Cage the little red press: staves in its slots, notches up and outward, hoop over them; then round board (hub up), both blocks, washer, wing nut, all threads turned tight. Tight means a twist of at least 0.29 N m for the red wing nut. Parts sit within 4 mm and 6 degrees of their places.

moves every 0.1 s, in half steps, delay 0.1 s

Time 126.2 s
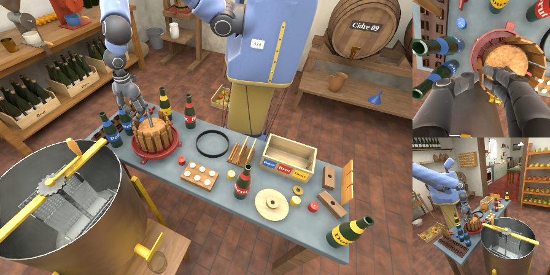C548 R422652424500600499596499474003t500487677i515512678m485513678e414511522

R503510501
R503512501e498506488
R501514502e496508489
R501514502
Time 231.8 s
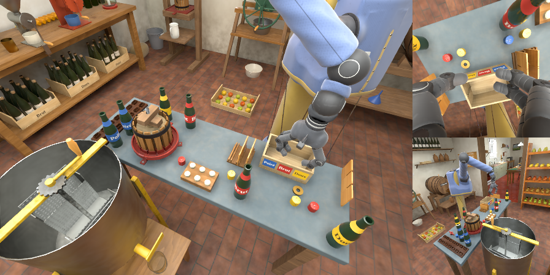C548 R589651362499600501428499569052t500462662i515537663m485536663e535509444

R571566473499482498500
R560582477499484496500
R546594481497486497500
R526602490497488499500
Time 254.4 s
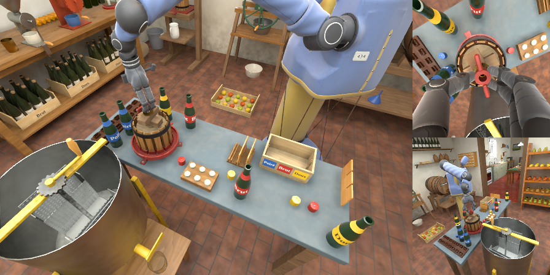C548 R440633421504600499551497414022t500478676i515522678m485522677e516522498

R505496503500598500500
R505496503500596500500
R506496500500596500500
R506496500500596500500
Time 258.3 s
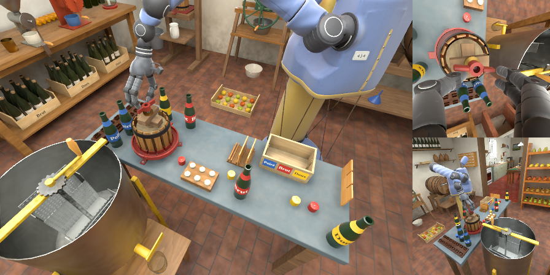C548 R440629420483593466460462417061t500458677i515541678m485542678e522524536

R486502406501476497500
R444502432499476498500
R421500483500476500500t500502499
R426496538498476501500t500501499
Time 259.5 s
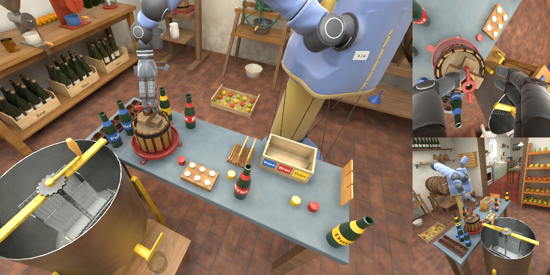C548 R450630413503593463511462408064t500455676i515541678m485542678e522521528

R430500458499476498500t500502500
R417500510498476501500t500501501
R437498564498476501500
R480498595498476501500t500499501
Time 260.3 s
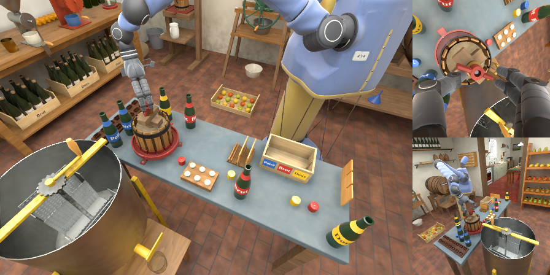C548 R442631421517592466543462418062t500457677i515541678m485542678e521517518

R544502421501476497500
R495504411501476497500
R448504435500476500500t500502500
R419500478498476501500e468544393
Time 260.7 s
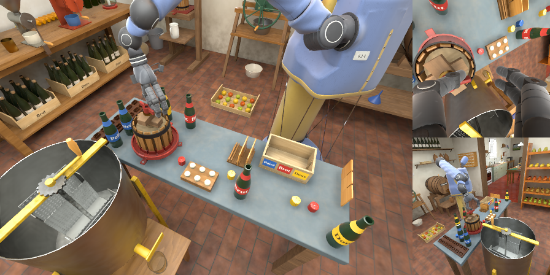C548 R453631408523593471557463427062t500457677i515541678m485542678e521514507

R421500534497476499500t500499500e474542426
R447500578498476501500e488520468
R499496601498476501500
R540494592498478501500t500498500
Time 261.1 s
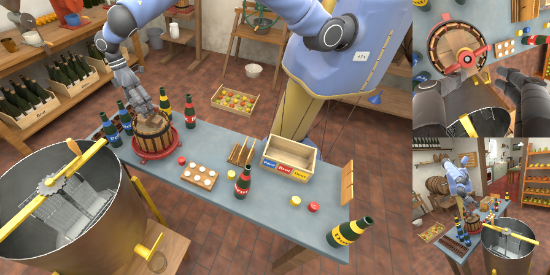C548 R437633412529593476570462439061t500458677i515541678m485542678e518518493

R549494554500484500500t500498500
R538496519502492499500
hold
R504500499
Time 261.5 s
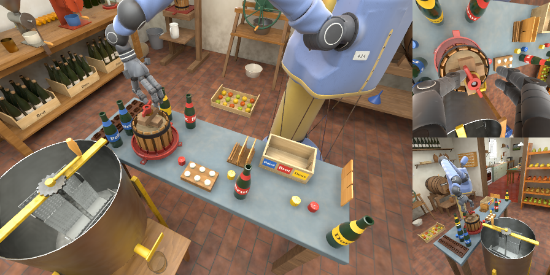C548 R446632425531593479577462448063t500456677i515541678m485542678e522512501

R502498499500500500500
Rt500501500
hold
hold
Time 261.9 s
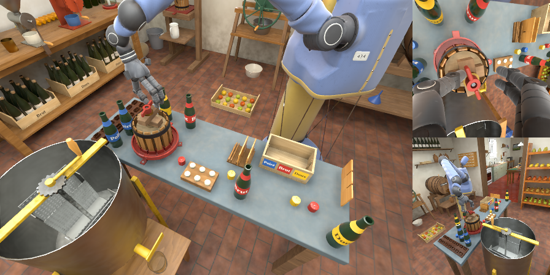C548 R446632425531593479577462448063t500456677i515541678m485542678e522511501

hold
Rt500501500
R502498499
Rt500501500
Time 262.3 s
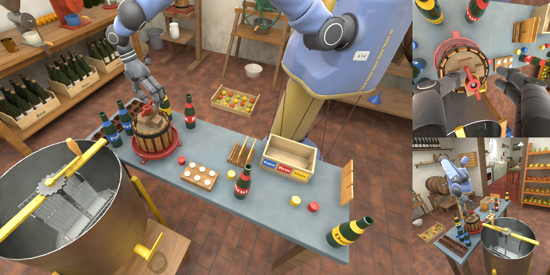C548 R446632425531593479577462448063t500456677i515541678m485542678e522512501

hold
hold
R496498499505500509500i500495500m500495500
R486502496512500517500
R482506485520500529500i500495500
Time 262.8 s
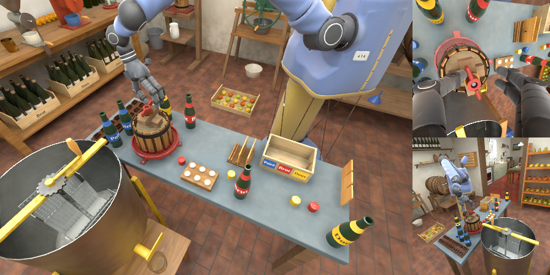C548 R445632424529594480578465448062t500457677i515541678m485541678e523511500

R482512476524500536500t500503500i500499500m500499500
R487514479523500532500t500508498i500496499m500497499
R489516487519500525500t500505500i500499500m500498500
R494510496509498516500t500503500i500497500m500497500
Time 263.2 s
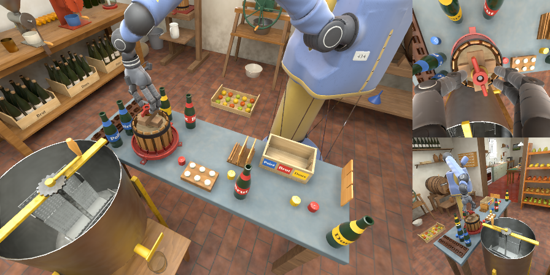C548 R440635421507600496582492444054t500460676i515536678m485537678e528504487

Rt500507499i500493499m500493499
Rt500501500i500501500m500500501
hold
Rt500497501i500504501
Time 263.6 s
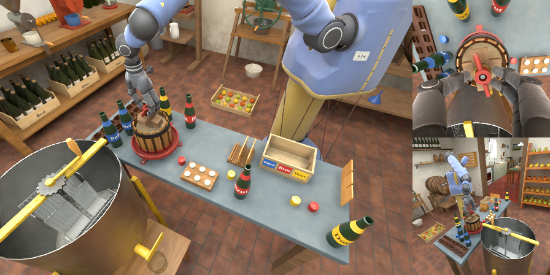C548 R439637420500600500583500445043t500466676i515531677m485532677e529503483

hold
R503496501500494500500t500508500i500492500m500491499
R503496503500484500500t500512500i500488500m500487500
R504494505500482500500t500512500i500488500m500487500
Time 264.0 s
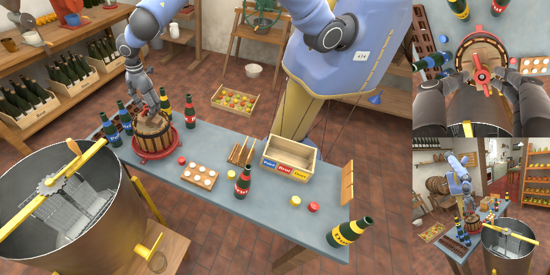C548 R439637420500600500584500446047t500465677i515534678m485534678e529503483

Rt500512500i500488500m500488500
R503496503t500502499i500498499m500498499
Rt500507497i500496498m500495498
Rt500515493i500491496m500489495
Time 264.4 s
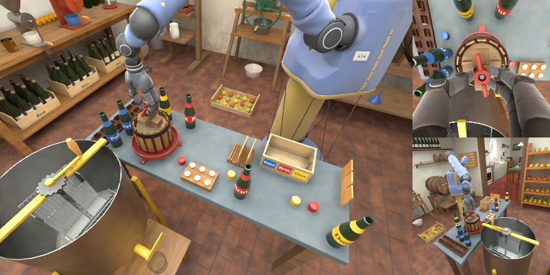C548 R440637420500600500588500453024t500476677i515522678m485522679e530502482

R503496503500520500500t500520491i500487495m500485494
R503496503500554500500t500517493i500490496m500488495
R503494503500578500500t500517493i500489496m500488495
R503494503500586500500t500518493m500487495e472536517
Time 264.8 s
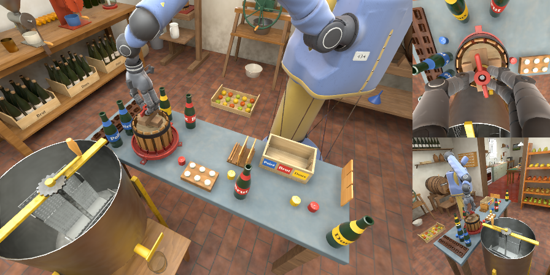C548 R440637420500600500578500437021t500477675i515521677m485521677e528504485

R505494503500580500500
R504494501502566499500t500516494i500490497m500488496
R504494501502556499500t500513496i500493498m500491497
R504494501500550500500t500515494i500492497m500489496
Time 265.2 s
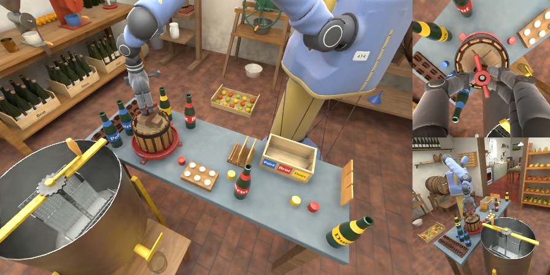C548 R440637421501600500530500405021t500477675i515520677m485521677e524509490

R503494501500536500500t500517493i500491497m500486495
R501494502500518500500t500518493m500483495
Rm500482494
hold
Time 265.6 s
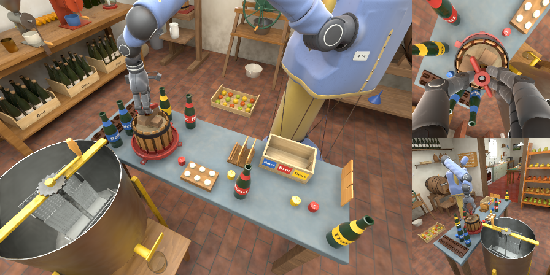C548 R440637421501600500505500400022t500477676i515519677m485524678e522512493

hold
R500494500500514500500
R500494500501524502500
R501494502501518502500
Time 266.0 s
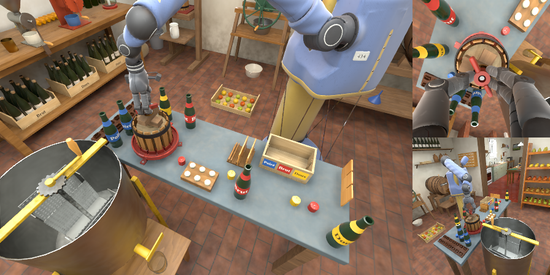C548 R440637421501600500499500400022t500477676i515519677m485524678e522512494

hold
R498494501500506500500
hold
R498494501500504500500t500514495i500495498m500486496
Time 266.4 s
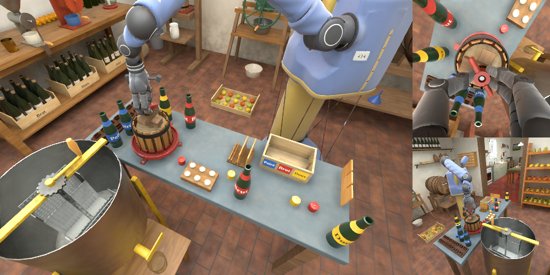C548 R441637421500600500495500400022t500477676i515518677m485524678e521513494

R499494503500500500500t500505499i500498500m500495499
R499494503500496500500t500499500i500501500m500501500
R498492501t500498500i500502500m500502500
R498488501t500497500i500503500m500503500
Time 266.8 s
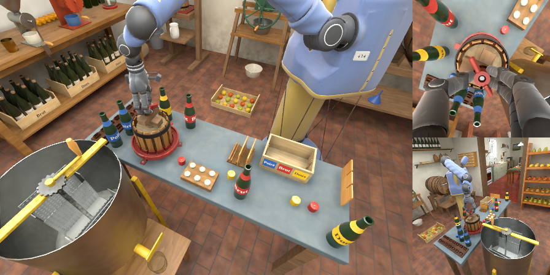C548 R440637421501600500497500400026t500474676i515520677m485526678e521513494

R501474502t500496500i500504500m500504500
R501454504t500487500i500516500m500512500
R501432504t500487500i500520500
R503416503i500514500
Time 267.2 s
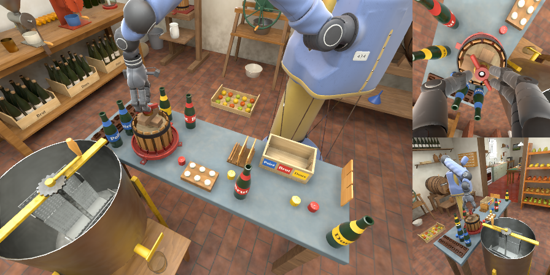C548 R440630421501600500496500400042t500466677i515529678m485533678e523510494

R503404501i500505500
R503402501t500499500e529464466
R500416500
R503436501
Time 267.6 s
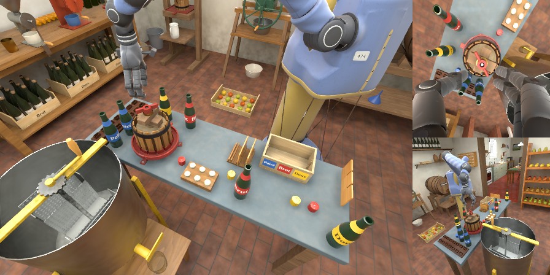C548 R440610421500600500496500400056t500460676i515539678m485539678e530501491

R501466502
hold
hold
R503498503
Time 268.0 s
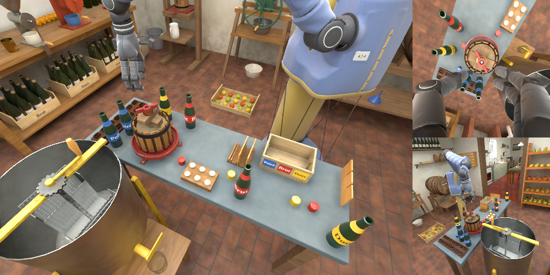C548 R440605421500600500497500400056t500460676i515539678m485539678e533497489

hold
hold
R503494503
R504496505
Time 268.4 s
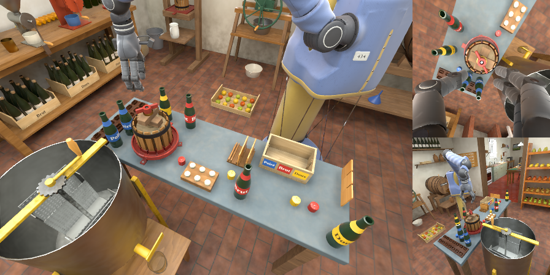C548 R440604421500600500497500400056t500460676i515539678m485539678e533497489

R504496505
hold
hold
hold
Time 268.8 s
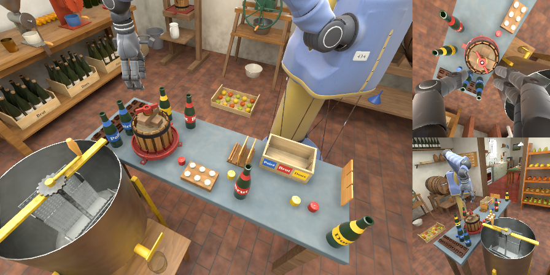C548 R440604421501600500497500400056t500460676i515539678m485539678e533497489

hold
hold
hold
hold
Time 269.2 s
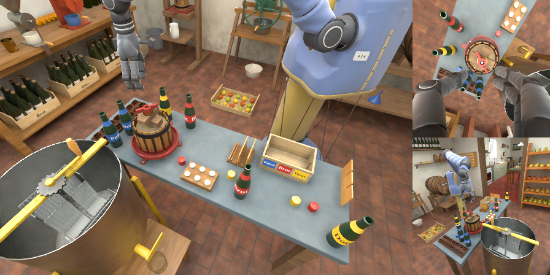C548 R440604421501600500497500400056t500460676i515539678m485539678e533497489

hold
hold
hold
hold
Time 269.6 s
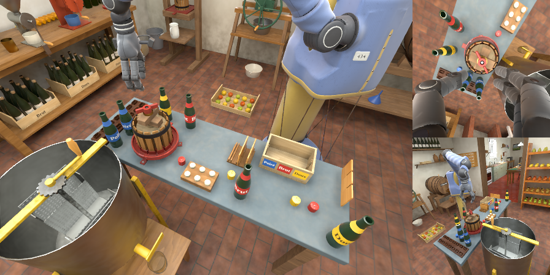C548 R440604421501600500497500400056t500460676i515539678m485539678e533497489

done
